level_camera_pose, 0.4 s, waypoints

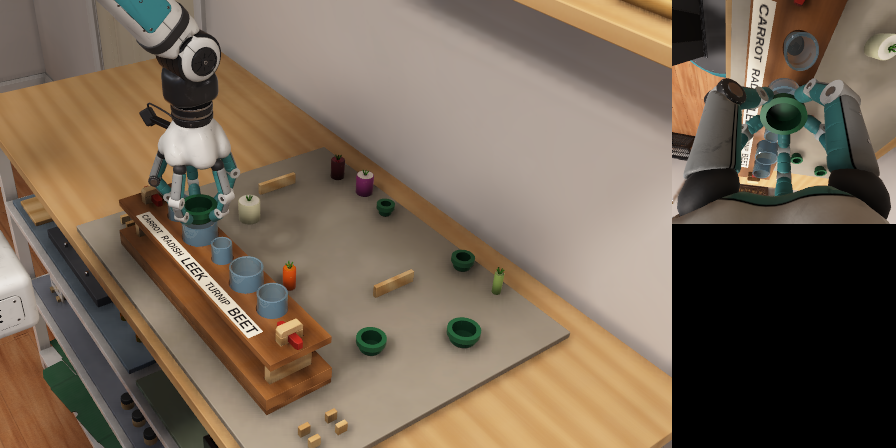R -184 716 1054, 0 100 0, 100 0 -3, 52, tips 0 -33 146, 32 -11 146, 20 27 146, -20 28 146, -33 -11 146. Base. Camera 1729, 2 58 82, 100 -4 0
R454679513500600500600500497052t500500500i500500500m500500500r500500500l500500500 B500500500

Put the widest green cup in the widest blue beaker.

R454682513500600501600500497037t500508497i488504495m493490496r506491497l512504495
